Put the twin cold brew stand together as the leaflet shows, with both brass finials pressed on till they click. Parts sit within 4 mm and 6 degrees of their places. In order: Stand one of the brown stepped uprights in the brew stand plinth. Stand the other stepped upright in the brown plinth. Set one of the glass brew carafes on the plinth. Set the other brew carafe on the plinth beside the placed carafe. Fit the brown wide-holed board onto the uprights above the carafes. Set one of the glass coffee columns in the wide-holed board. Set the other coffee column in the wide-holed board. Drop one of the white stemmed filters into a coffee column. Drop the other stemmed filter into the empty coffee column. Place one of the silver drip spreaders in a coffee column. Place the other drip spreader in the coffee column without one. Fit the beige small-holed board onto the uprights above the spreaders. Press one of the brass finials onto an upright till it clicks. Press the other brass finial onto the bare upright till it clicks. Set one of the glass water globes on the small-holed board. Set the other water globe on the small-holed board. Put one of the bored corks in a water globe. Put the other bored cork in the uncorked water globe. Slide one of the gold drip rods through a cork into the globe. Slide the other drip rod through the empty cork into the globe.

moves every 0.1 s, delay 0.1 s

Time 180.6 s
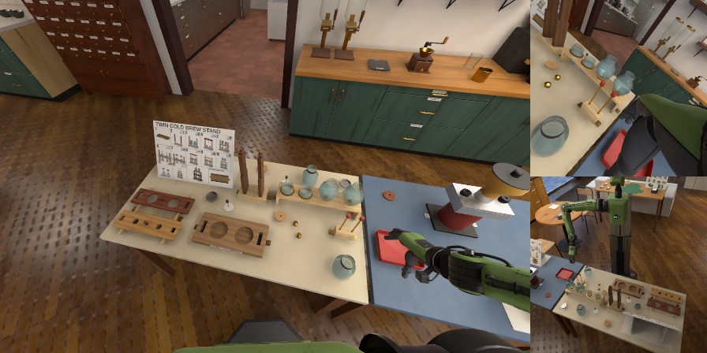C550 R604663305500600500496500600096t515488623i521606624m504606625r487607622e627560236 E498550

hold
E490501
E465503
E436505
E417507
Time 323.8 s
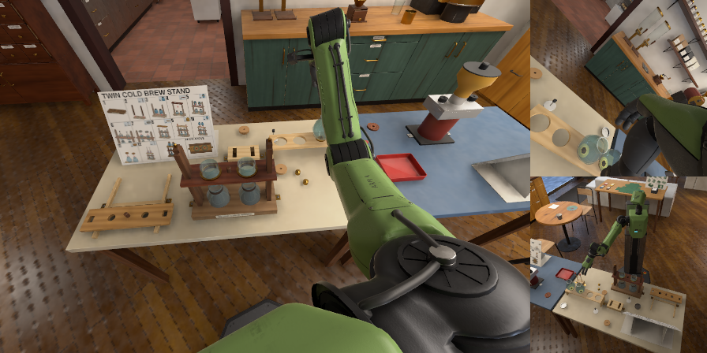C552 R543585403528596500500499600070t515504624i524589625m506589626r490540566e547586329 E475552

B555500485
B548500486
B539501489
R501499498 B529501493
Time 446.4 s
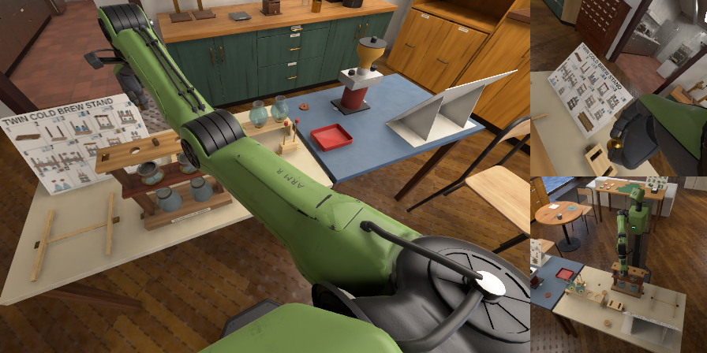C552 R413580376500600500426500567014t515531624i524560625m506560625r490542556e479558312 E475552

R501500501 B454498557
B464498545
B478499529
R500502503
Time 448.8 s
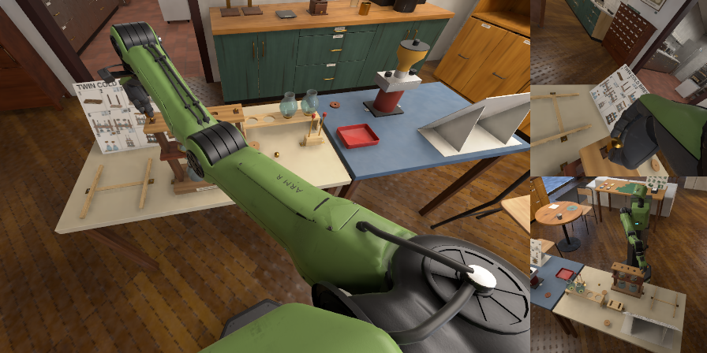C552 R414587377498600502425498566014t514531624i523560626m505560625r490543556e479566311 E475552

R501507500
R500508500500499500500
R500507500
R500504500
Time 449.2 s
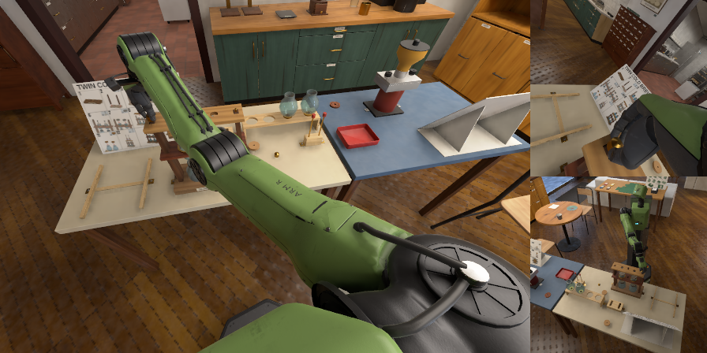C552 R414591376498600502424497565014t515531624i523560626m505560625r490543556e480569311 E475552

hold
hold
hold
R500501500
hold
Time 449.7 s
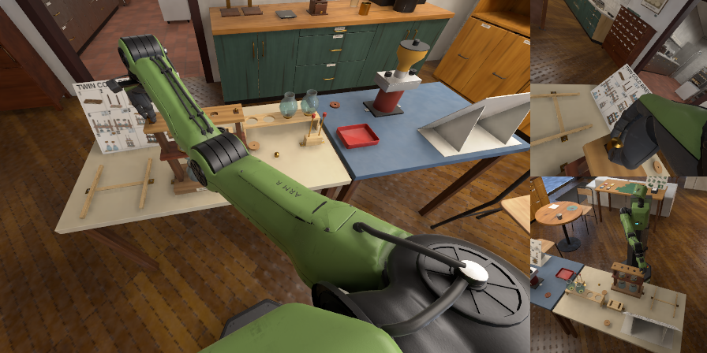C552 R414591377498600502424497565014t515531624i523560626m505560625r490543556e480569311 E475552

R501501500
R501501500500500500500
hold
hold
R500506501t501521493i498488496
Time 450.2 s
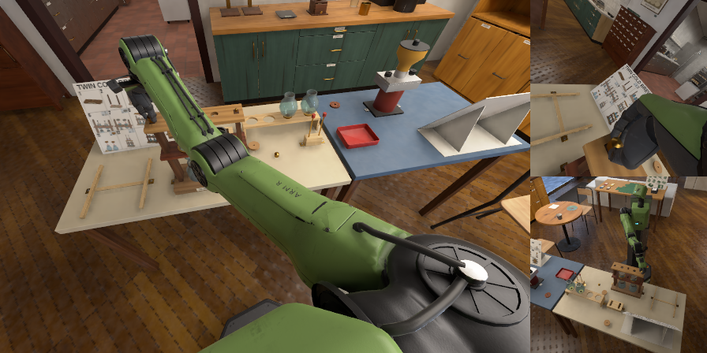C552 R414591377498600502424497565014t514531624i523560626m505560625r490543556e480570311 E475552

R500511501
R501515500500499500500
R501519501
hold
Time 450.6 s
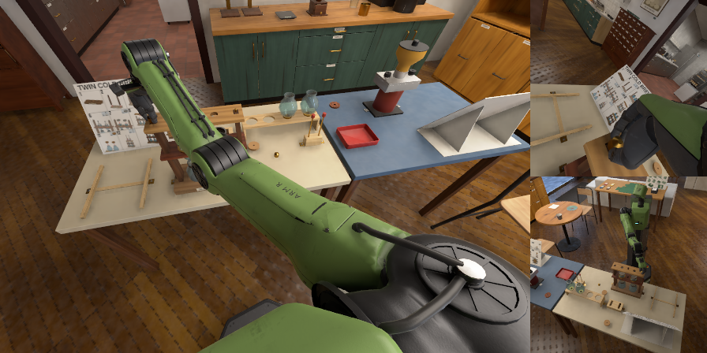C552 R414592377496600504424495564012t514532624i523559625m505560625r490543556e480572311 E475552

R500515501t503520493i499490496m500490496
hold
hold
R500509502
R500503502
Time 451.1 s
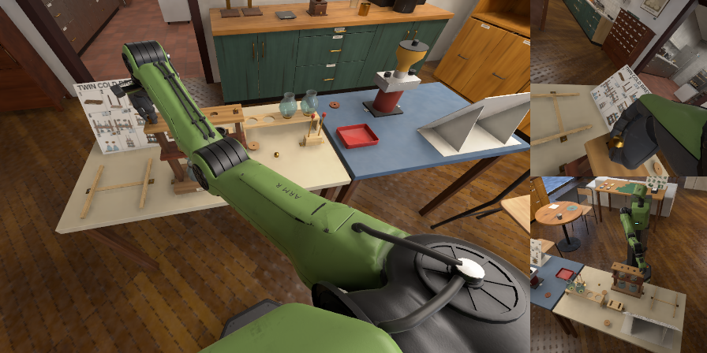C552 R414592377497600503424495564012t514533624i524559625m505560625r490543556e480571311 E475552

R500498502499501499500
R500493501
hold
R500495500t502514496i499493498m501493497
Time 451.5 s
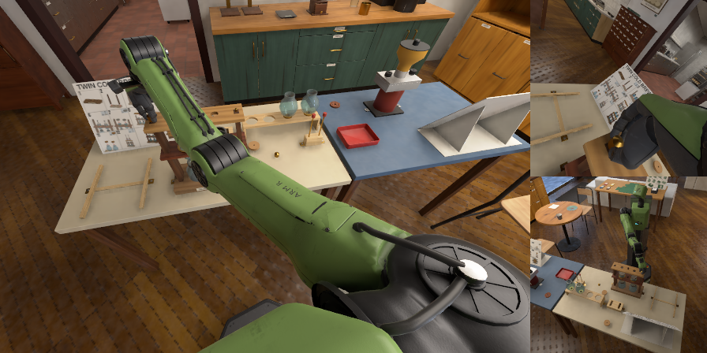C552 R414591377498600502424497565012t515532624i524559625m505560625r490543556e480570311 E475552

hold
hold
R500498500t501515495
R500497500
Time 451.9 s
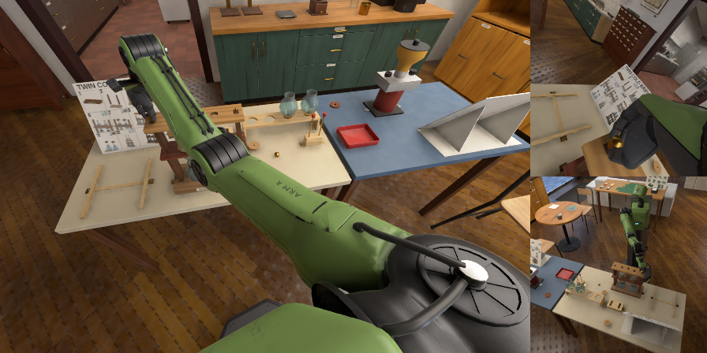C552 R414590377498600502424497565013t515532624i525559625m507560625r490543556e480569311 E475552

hold
Rt502516495m499492497
Ri498492497m499491496
Rt502517494
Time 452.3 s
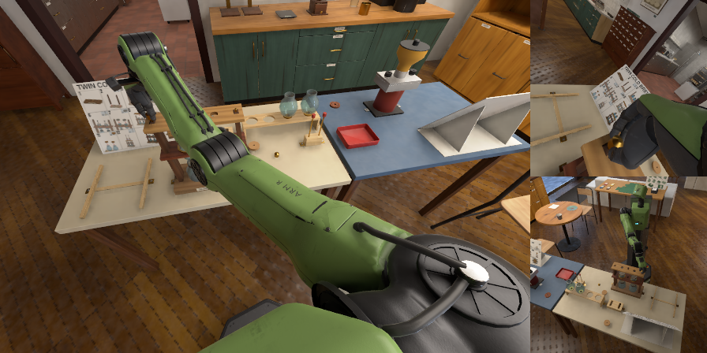C552 R414590377498600502424497565013t515532624i525559625m506560625r490543556e480569311 E475552

R500498500
R500493500500501500500
R501488500
R501490500i498491497
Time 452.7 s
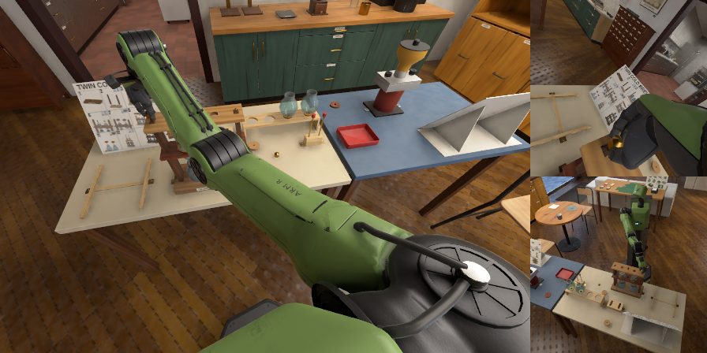C552 R414587377497600502425496566012t515532624i524559625m506560625r490543556e480567311 E475552

hold
hold
hold
R500503500
R500506499501499501500
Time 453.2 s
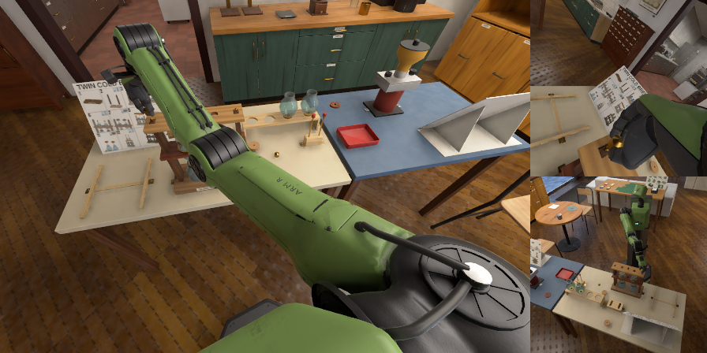C552 R414586377497600502425496566012t515532624i525559625m506560625r490543556e480567311 E475552

R500507499501498501500
R499507498501498500500
R499507499
R500508499
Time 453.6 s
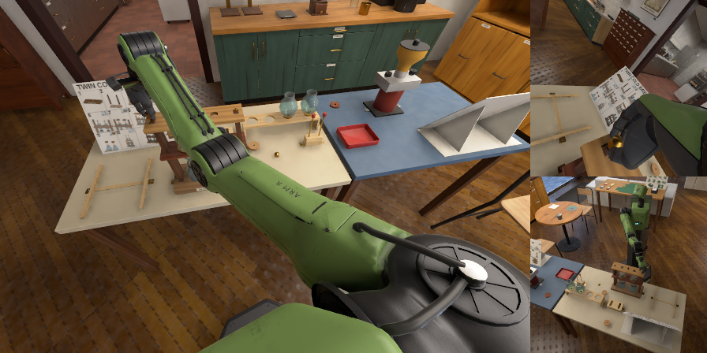C552 R414590376497600504423495564012t515532624i525559625m506560625r490543556e480570310 E475552

R501507500
R501506500
R500504500
hold
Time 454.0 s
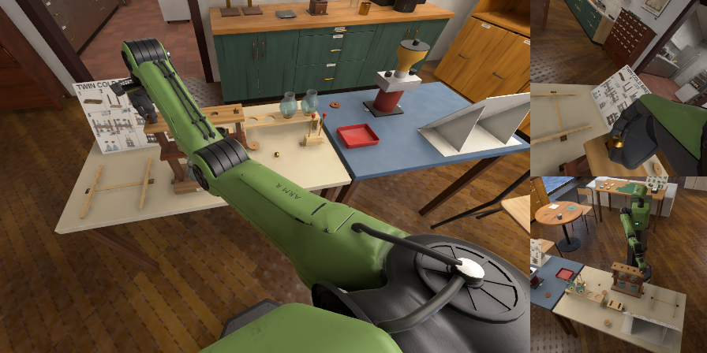C552 R414592377497600504423495564012t515532624i525559625m506560625r490543556e480572310 E475552

hold
Rt501509498i499496499m500495499
Rt500499500i500499500m500499500
Rt500498500i500501500m500501500
R500501500500500500500t500498500i500503500m500503500
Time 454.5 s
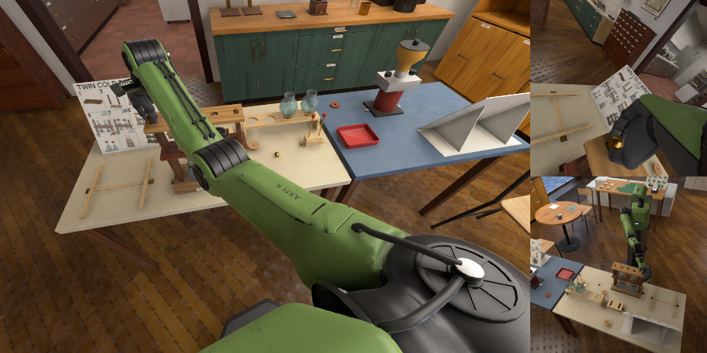C552 R414592377497600504423495564015t515530624i525560626m506560626r490543556e480572310 E475552

Rt500497500i500504500m500504500
Rt500494500i500509500m500508500r500499502
Rt500493500i499507500r500498506
Rt500493500r500497507
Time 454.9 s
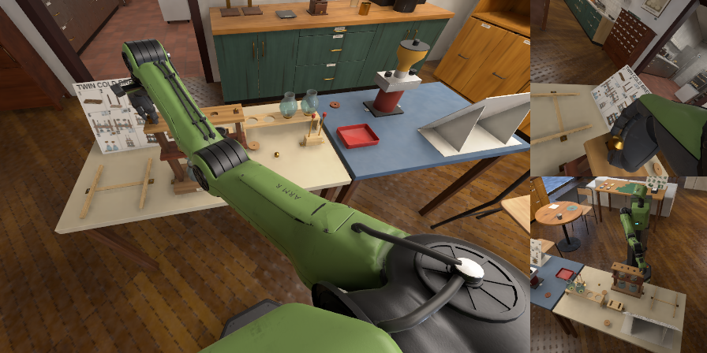C552 R414592376497600504423495564027t515526624i525568626m506568625r490542558e480572310 E475552

Rt500494500i499501500r500498506
Rr500499504
Rt501497501m501500500r500500503
hold
Rt501500501
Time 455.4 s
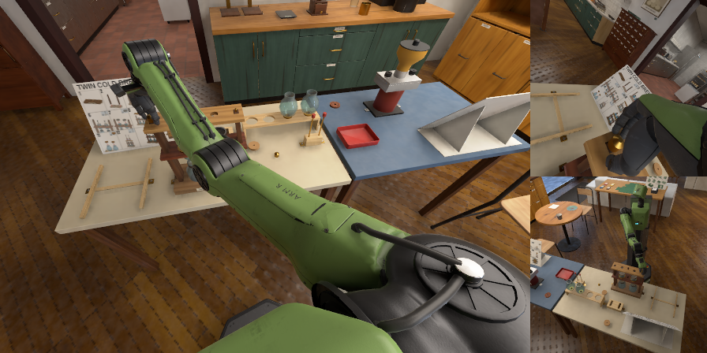C552 R414592376497600504423495564033t515521625i524569626m507569625r490540566e480572310 E475552

hold
R500500500
R500497500t500501500
R500496501
Rt500502500
Rt500503500
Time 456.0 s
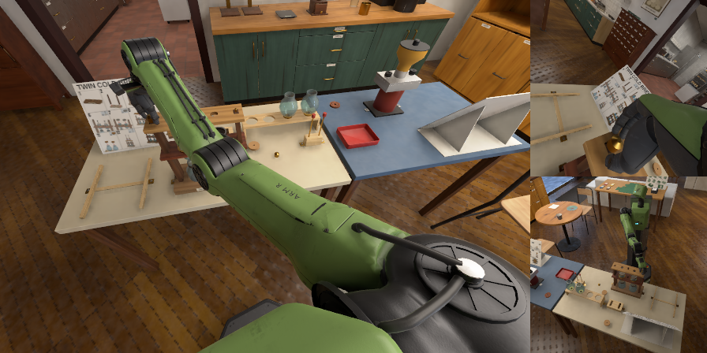C552 R414591377497600504423495564032t515522625i524569626m507569625r490540566e480571310 E475552

hold
hold
Rt500506500i500494500m500495500
hold
Rt500506500i500494500m500494500
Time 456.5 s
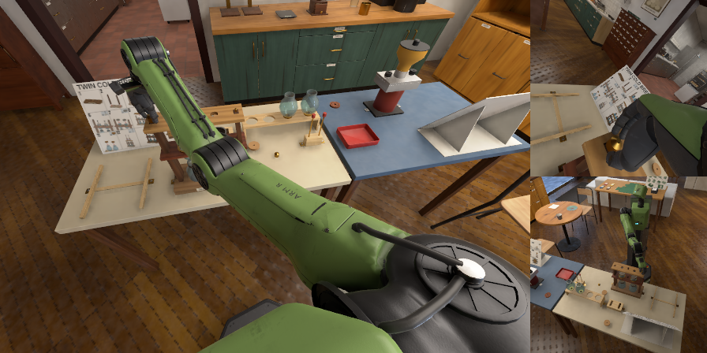C552 R414591377497600504423495564020t515529625i524564626m507565626r490540566e480571310 E475552

Rt500505500i500494500m500494500
Rt500501500i500494500m500494500
Ri500499499m500494499
Rt500507498i499496499m499498499
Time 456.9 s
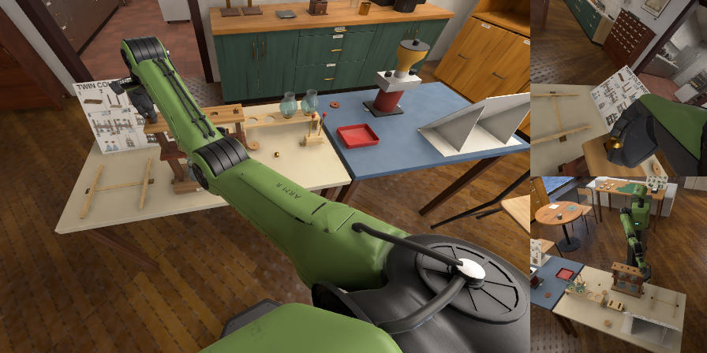C552 R414591377497600504423495564017t515529625i524561626m507560626r490540566e480571310 E475552

Rt501516496i499494498m499496498r500500498
Rt501518495i499492498m499495497r500500497
Rt501516495
Ri498491497m500494497r500500497
Rr500500497
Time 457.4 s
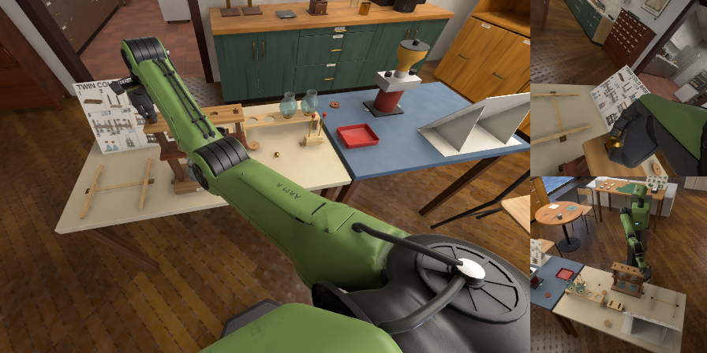C552 R414591377497600504423495564014t515532625i524561626m506560625r490540563e480571310 E475552

hold
Rr500500497
hold
Rr500501497
hold
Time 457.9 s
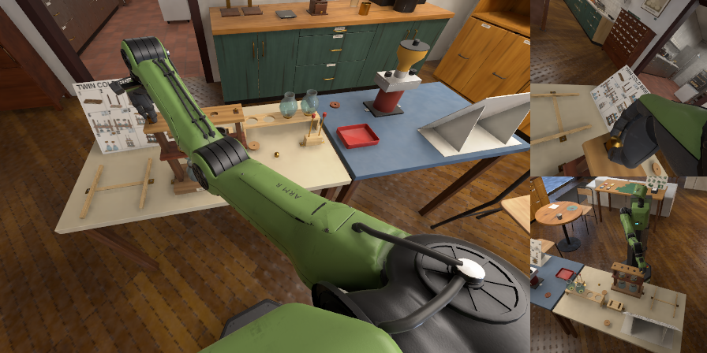C552 R414591377497600504423495564014t515532625i524561626m506560625r490540559e480571310 E475552

R500499500
Rm500495498r500501499
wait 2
R500504500t502516495i498490497m500494498r499501499
R500509500t502517495
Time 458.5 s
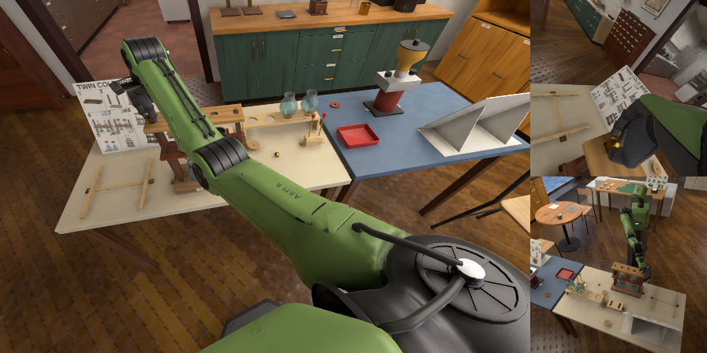C552 R414591377497600504423495564014t515532625i524561626m506560625r490542556e480571310 E475552

R500513499
R500516500t502519494i498489496m500493497
R500515500499499499500t502520493i498488496m500492497
Rt502522492i498487495m500491496
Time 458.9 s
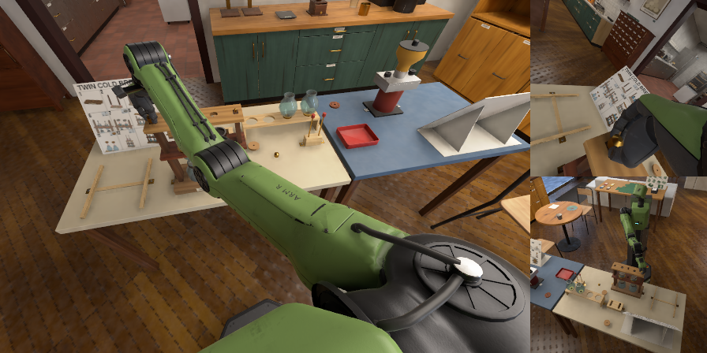C552 R414592377496600505423493563012t515533624i524561626m506560625r489543556e480573310 E475552

Rt502521492
Rt502521492i497488496
hold
hold
R500508501
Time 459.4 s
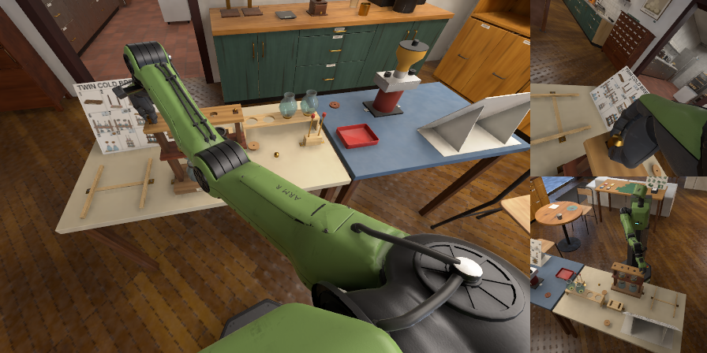C552 R414592377496600505423493563012t516534624i524561626m506560625r489543556e480573310 E475552

R500502501
R500497501498501499500
R500493500
R500492500
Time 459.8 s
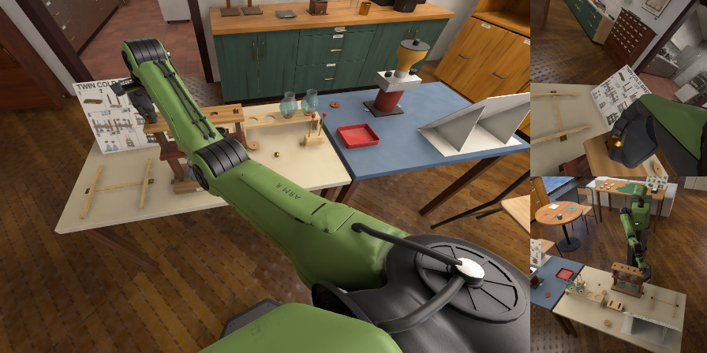C552 R415592376497600503423496564012t515533624i524561626m507560625r489543556e480571310 E475552

hold
hold
hold
hold
R500500499
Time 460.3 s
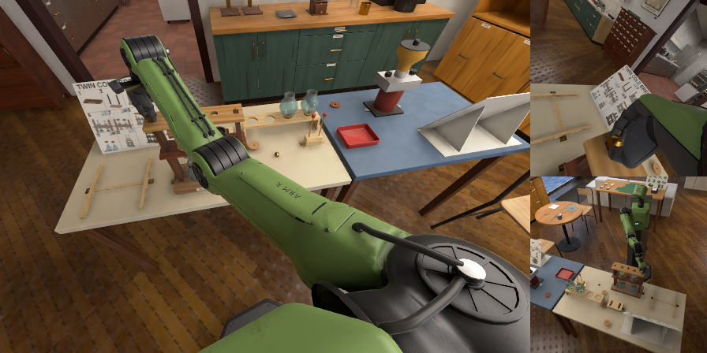C552 R414591377497600503423496564012t515533624i524561626m507560625r489543556e480571310 E475552

R501504499
hold
hold
hold
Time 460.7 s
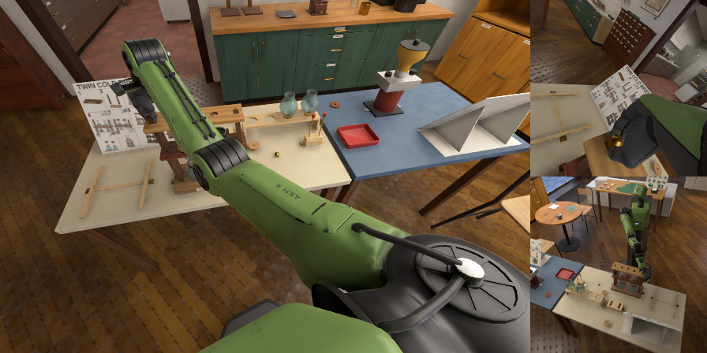C552 R414592377497600504423495564013t515533624i524561626m506560625r489543556e480572310 E475552

Rt501516495i498490497m499493497
Rt500506499i499497499m500497499
Rt500499500i500501500m500501500
Rt500498500i500502500m501502500
Rt500497500i500503500m500504500
Rt500497500i500504500m500504500
Rt500489500i500512500m500512500r500498504
R500501500t500491500i500509500m500510500r501497506
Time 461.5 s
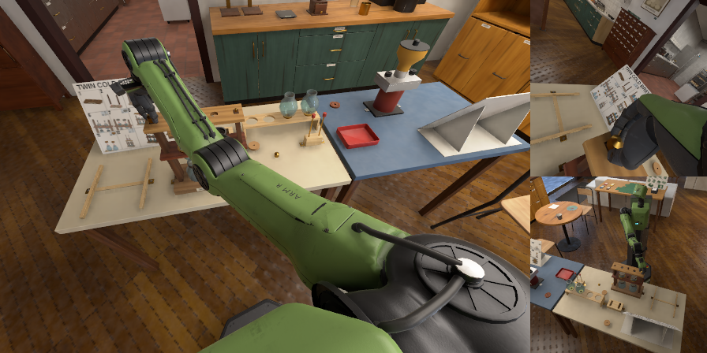C552 R414592377497600504423495564022t515529625i524566626m506565625r489543556e480572310 E475552

Rm500507500r501498508
hold
Ri500500499r500500504
hold
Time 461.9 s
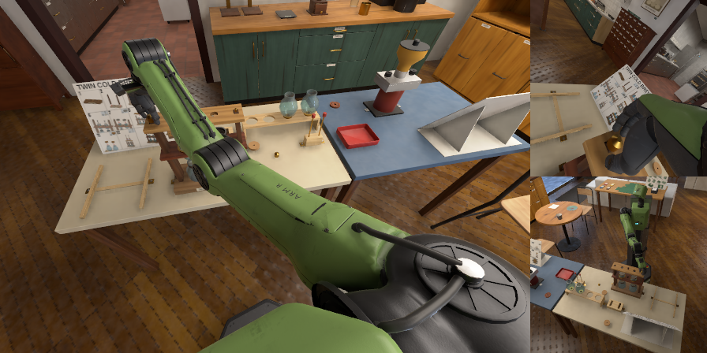C552 R414592377497600503423495564038t515520625i524574625m507573625r490540565e480572310 E475552

hold
Rr500500501
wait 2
R500498500
R500490500
R502481502500502500500
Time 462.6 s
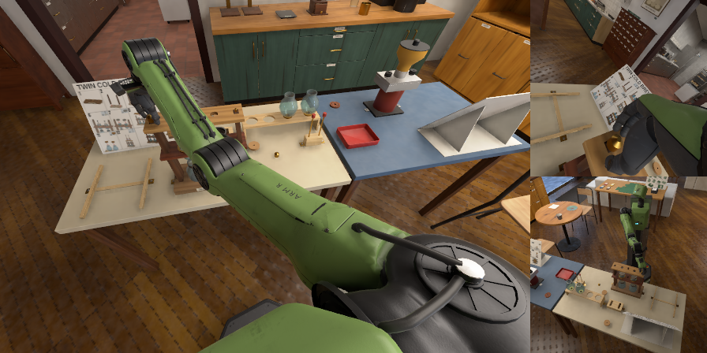C552 R415589377497600504424495564038t515520625i524574625m507573625r490540566e480571310 E475552

R512477510499505500500
R524480519499509500500
R537488529498512500500
R546497534498514500500
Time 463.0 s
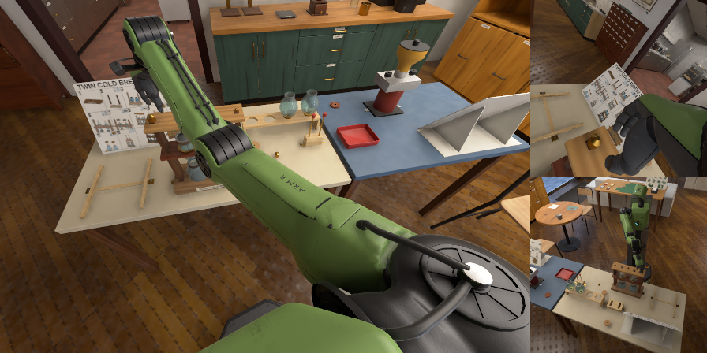C552 R423583384497600502431497573039t515520625i524574625m507573625r490540566e484566315 E475552

R551501536498515500500
R552503534498515500500
R553503533498516500500
R554503531498515500500
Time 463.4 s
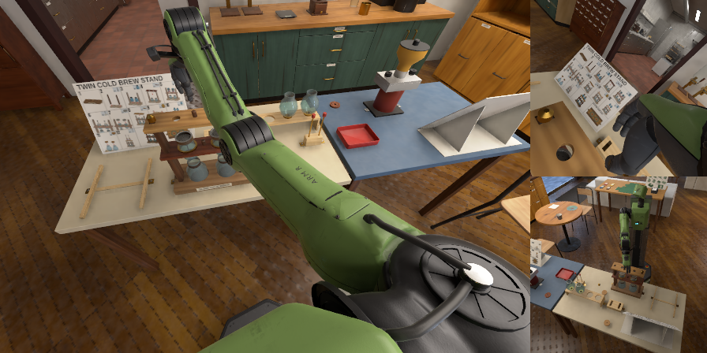C552 R445584398497600500449499586039t515520625i524574625m507573625r490540566e494567322 E475552

R556504529499515500500
R557504526499515500500
R558506523499515500500
R559506520499515500500
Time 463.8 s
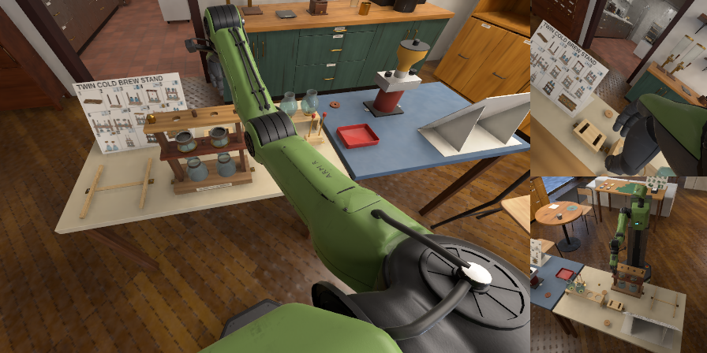C552 R468585409497600498469500595039t515520625i524574625m507573625r490540566e506569328 E475552

R560508517499515500500
R560510514500515500500
R560515508500515499500
R557520503500514498500
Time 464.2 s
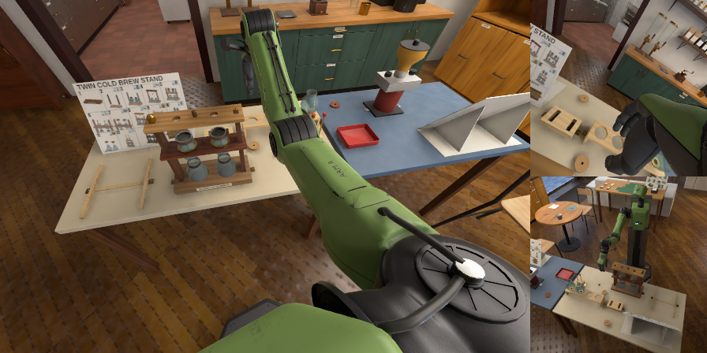C552 R493590415496600499491501600039t515520625i524574625m507573625r490540566e519575330 E475552

R547533501500511498500
R534547501501508498500
R522556502501505498500
R514560503
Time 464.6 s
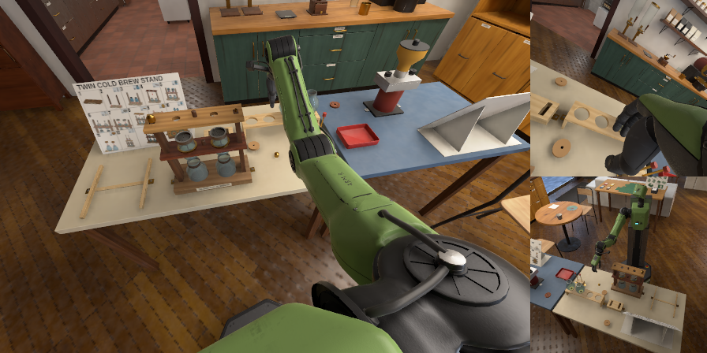C552 R508608416499600500504500600039t515520625i524574625m507573625r490540566e528587327 E475552

R509561502500501499500
R507561500500500499500
R505560498
R504560496
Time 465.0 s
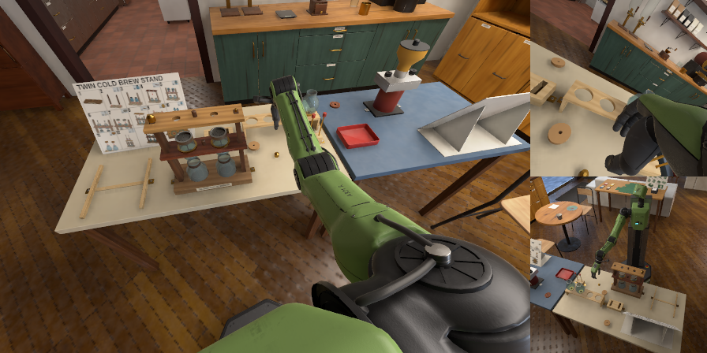C552 R511637416500600499504501600039t515520625i524574625m507573625r490540566e530595322 E475552

R504558493501499500500
R503552491
R502540492
R501527494
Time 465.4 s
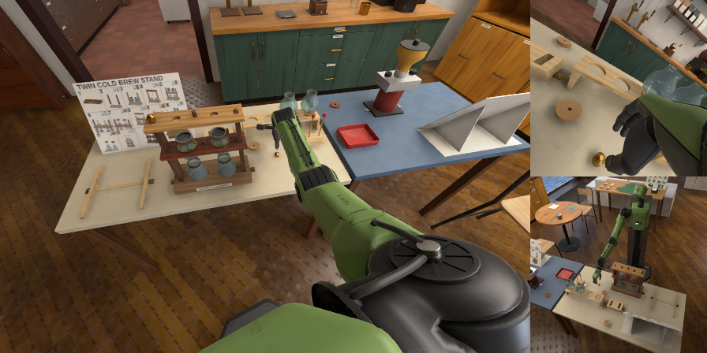C552 R513655413500600500503500600039t515520625i524574625m507573625r490540566e531601318 E475552

R501513496500500500500
R500505498
hold
hold
R500509500500499500500
